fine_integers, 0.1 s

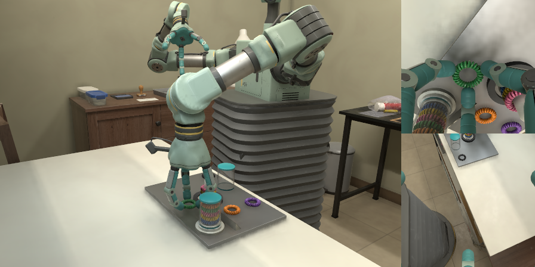R 360 -22 326, 15 75 -65, 81 -46 -35, 142, tips 0 -82 147, 71 41 147, -71 41 147. L 508 475 37, 0 0 -100, -15 -99 0, 32, tips 0 25 146, 21 -13 146, -20 -12 146. Camera 715 1102 388, -33 -90 -28, -94 35 1
35963,-2248,32567,-21324,-10234,-6553,14210,0,-8181,14669,7068,4079,14675,-7069,4080,14674,50767,47491,3720,31286,-2332,-16,3248,0,2486,14594,2137,-1265,14585,-1995,-1151,14592

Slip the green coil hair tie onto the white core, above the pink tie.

35889,-2293,32593,-21316,-10235,-6562,14210,0,-8180,14669,7068,4079,14675,-7068,4079,14675,50465,47296,6246,31362,129,-25,1775,0,1721,14344,1143,-691,14155,-1004,-623,14160
